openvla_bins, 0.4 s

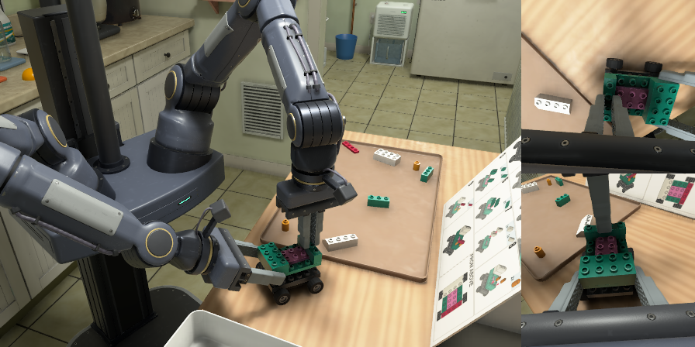R 13 160 814, 81 24 54, 39 47 -79, 63. L 87 116 825, 2 86 51, -92 22 -33, 9. Base. Camera 609, -1 -86 -51

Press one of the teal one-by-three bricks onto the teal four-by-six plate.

128 128 128 128 128 128 123 127 126 127 128 128 128 54 128 128 128
